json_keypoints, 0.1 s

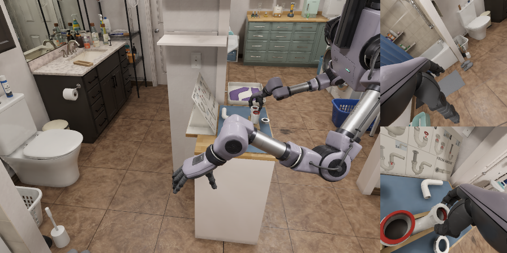R 311 -482 134, 0 0 -100, 69 -72 0, 45, tips 14 17 124, 23 78 125, 5 77 125, -12 43 56, -28 40 51. L 592 425 331, 0 0 -100, -100 0 0, 96, tips 15 12 123, 26 -105 124, 5 -106 125, -16 -106 122, -40 -102 103. Base. Camera 522 996 919, 12 -83 -54, -99 -14 -2
{"right": {"points": [310.3, -482.9, 254.5, 288.1, -458.8, 134.5, 333.3, -505.8, 134.4], "thumb": [14.3, 17.2, 124.1], "index": [23.3, 78.3, 125.2], "middle": [5.0, 76.5, 124.9], "ring": [-11.8, 42.8, 55.7], "little": [-27.7, 40.1, 51.1]}, "left": {"points": [592.3, 424.8, 450.6, 534.4, 424.8, 330.5, 650.4, 424.8, 330.6], "thumb": [15.0, 12.0, 123.1], "index": [25.9, -105.5, 124.4], "middle": [5.0, -106.2, 125.3], "ring": [-16.1, -106.4, 121.7], "little": [-39.7, -102.1, 103.2]}, "base": [0.0, 0.0, 0.000]}

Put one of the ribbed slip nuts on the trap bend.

{"right": {"points": [310.8, -479.9, 253.5, 303.5, -456.5, 133.3, 318.6, -504.5, 133.6], "thumb": [16.9, 37.0, 120.3], "index": [22.5, 66.9, 124.2], "middle": [5.0, 67.8, 122.4], "ring": [-11.7, 42.9, 55.7], "little": [-27.5, 40.2, 51.1]}, "left": {"points": [592.6, 425.0, 450.6, 534.6, 425.0, 330.6, 650.6, 425.0, 330.6], "thumb": [15.0, 11.9, 123.1], "index": [25.9, -105.4, 124.4]}}
